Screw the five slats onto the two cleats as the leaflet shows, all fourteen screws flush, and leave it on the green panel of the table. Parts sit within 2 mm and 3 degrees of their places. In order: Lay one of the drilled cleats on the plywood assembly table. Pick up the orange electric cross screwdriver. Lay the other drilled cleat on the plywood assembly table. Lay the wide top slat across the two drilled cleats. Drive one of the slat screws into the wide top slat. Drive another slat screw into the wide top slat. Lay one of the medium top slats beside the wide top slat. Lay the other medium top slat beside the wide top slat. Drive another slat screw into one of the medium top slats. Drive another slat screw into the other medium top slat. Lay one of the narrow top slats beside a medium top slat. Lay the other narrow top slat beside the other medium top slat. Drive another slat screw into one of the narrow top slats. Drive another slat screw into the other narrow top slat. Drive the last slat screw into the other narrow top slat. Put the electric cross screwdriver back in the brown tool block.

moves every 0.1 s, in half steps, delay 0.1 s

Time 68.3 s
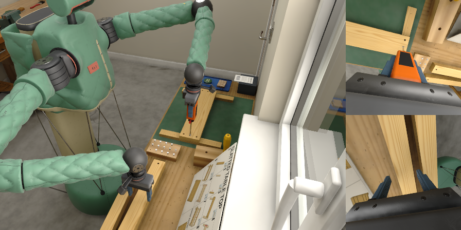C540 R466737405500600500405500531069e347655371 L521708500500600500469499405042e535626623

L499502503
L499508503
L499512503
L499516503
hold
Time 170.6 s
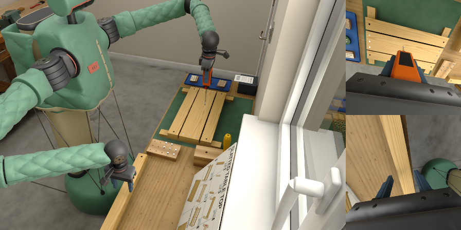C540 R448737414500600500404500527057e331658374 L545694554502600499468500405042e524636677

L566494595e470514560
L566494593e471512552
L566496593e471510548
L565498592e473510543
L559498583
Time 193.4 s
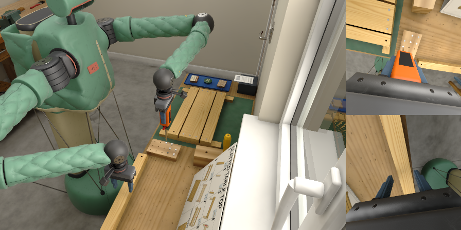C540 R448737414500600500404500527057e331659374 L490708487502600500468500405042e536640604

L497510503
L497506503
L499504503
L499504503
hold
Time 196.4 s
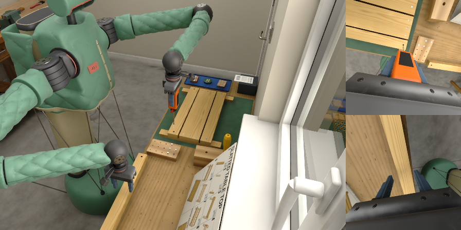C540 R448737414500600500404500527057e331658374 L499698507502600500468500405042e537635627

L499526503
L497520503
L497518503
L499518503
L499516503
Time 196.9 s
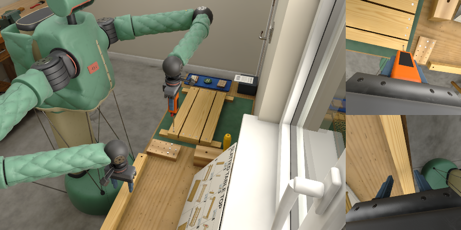C540 R448737414500600500404500527057e331658374 L499704507502600500468500405042e537639627

L499514503
L499510503
L499506503
hold
hold
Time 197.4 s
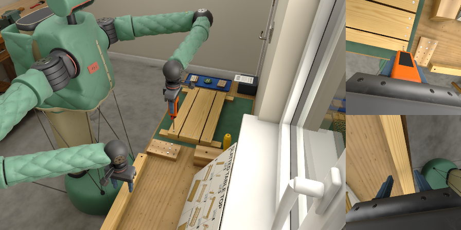C540 R448737414500600500404500527057e331658374 L499709507502600500468500405042e538642626

hold
L499502503
L499508503
L499512503
L499514503
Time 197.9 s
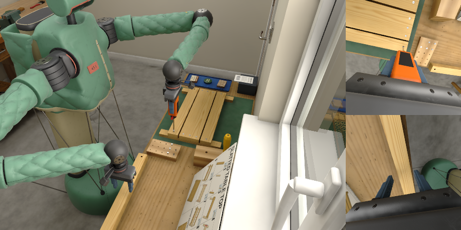C540 R448737414500600500404500527057e331658374 L499709507502600499468500405042e538642626

L499516503
L499516503
hold
hold
L499516503
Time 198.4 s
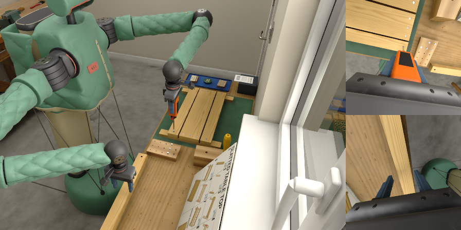C540 R448737414500600500404500527057e331658374 L499709507502600500468500405042e538642626

hold
L497516503
hold
hold
L499516503
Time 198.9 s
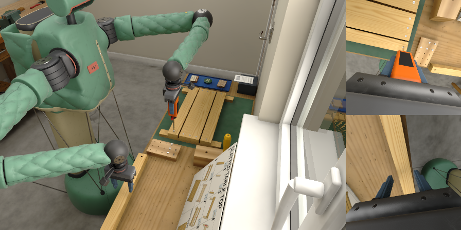C540 R448737414500600500404500527057e331658374 L499709507502600500469500405042e538643626

hold
hold
hold
L497516503
hold
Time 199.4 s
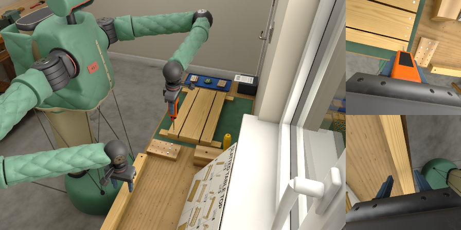C540 R448737414500600500404500527057e331658374 L499710506502600500469500405042e538643626

L497516503
hold
L499516503
hold
L499516503
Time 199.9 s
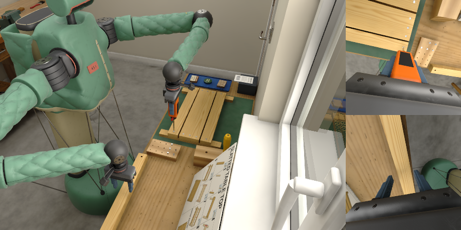C540 R448737414500600500404500527057e331658374 L499710507502600500469500405042e538643626

L497516503
L497516503
hold
L499516503
L499516503
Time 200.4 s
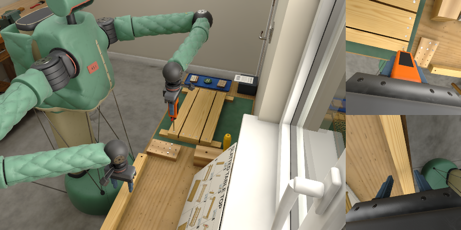C540 R448737414500600500404500527057e331658374 L499711507502600500469500405042e538643626

hold
L497516503
L497516503
hold
L499516503
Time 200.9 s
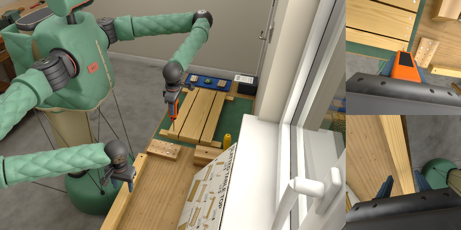C540 R448737414500600500404500527057e331658374 L499711507502600500469500405042e538644626

hold
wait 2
L497500503
L497484503
L497468503
L496456502
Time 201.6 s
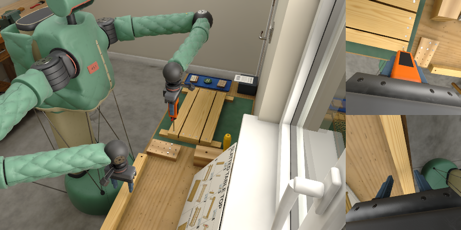C540 R449737414500600500404500527057e331658374 L499710507502600500468500405042e538644626

L495450489
L491454471
L486470438e499484428
L482488411e497494400
L480494397e494500389
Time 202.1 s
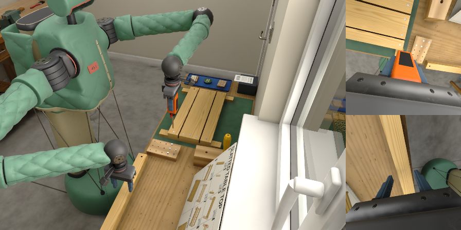C540 R448737414500600500404500527057e331658374 L498701500502600499468500405042e537638619

L478496396e490504389
L478500407e488508398
L483504422
L489514450
L493526475
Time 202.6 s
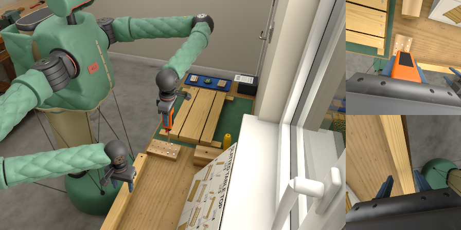C540 R448737414500600500404500527057e331658374 L493701474502600500468501405042e535638593

L498518495
L498504501
hold
hold
hold
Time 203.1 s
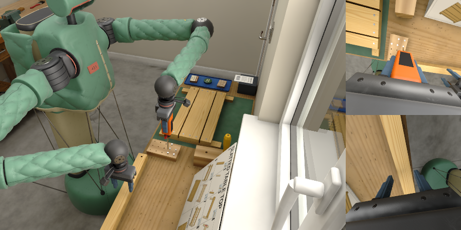C540 R448737414500600500404500527057e331658374 L492706471502600499468500405042e534641589

hold
L499508503
L499520503
L499522503
L499514503
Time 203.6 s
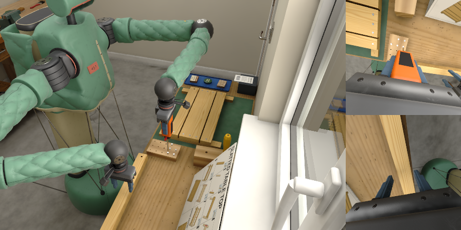C540 R448737414500600500404500527057e331658374 L492709470502600500468500405042e534642589

L499510503
L497508503
L497506503
L499506503
L498502501
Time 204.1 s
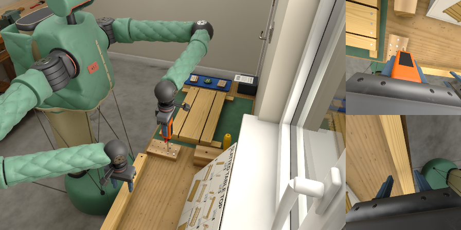C540 R448737414500600500404500527057e331658374 L492711471502600499468500405042e534644589

hold
L498498501
L499492503
L499484503
L499474503e498486495
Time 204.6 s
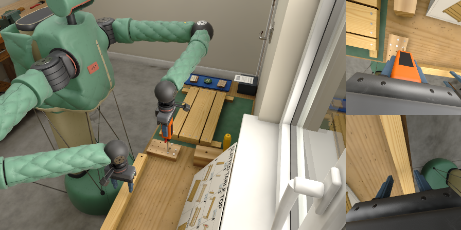C540 R448737414500600500404500527057e331658374 L492711470502600500468500405042e534644589

L497466503
L497460503
L497456503
L500452504
L503448512
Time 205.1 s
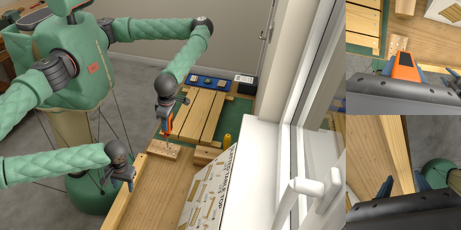C540 R448737414500600500404500527057e331658374 L492702471502600499468500405042e534639589

L505448526
L514462557
L522478584e513494578
L527492600e513500593
L530496607e510508596
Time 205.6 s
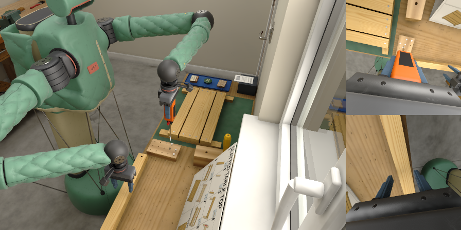C540 R448737414500600500404500527057e331658374 L496694483502600499468500405042e535635601

L531496609e507510604
L529496610e503512604
L529496610e497508606
L528496608e493510606
L528498608e487512604
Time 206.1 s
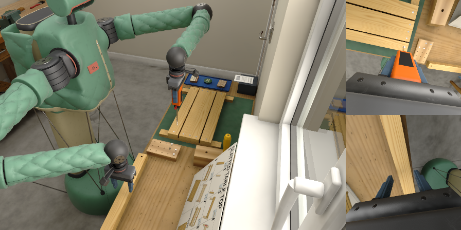C540 R448737414500600500404500527057e331658374 L504694511502600499468500405042e537636631

L531498609e483514608
L530496607e477512606
L530496607e472512609
L529496610e466512609
L527496606e462514607
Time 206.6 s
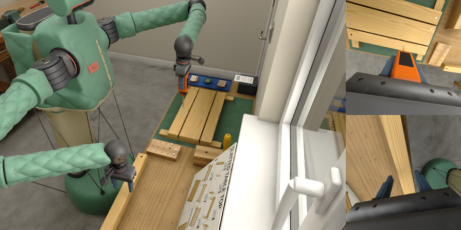C540 R448737414500600500404500527057e331658374 L512694539502600499468500405042e531638662

L528496608e456514603
L530496607e452518603
L531496609e446520601
L529496605e444516591
L530496607e439514589
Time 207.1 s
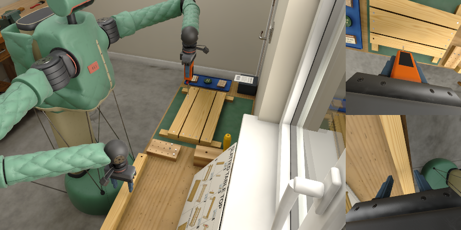C540 R448737414500600500404500527057e331658374 L520694567502600499468500405042e518642691

L528498608e434514588
L528496608e432516583
L528496603e433516576
L526498593e440516562
L523500582e448512550
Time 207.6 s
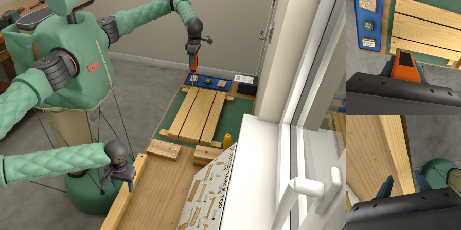C540 R448737414500600500404500527057e331658374 L528695594502600499468500405042e499646715

L514510557
L508518533
L504514514
hold
hold
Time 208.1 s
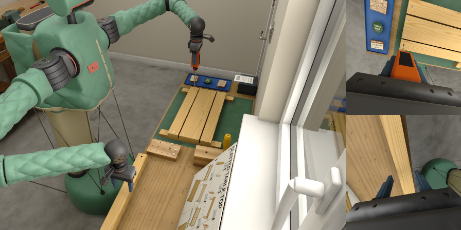C540 R448737414500600500404500527057e331658374 L532698605502600499468500405042e489649724

hold
L496494502
hold
hold
L496496502
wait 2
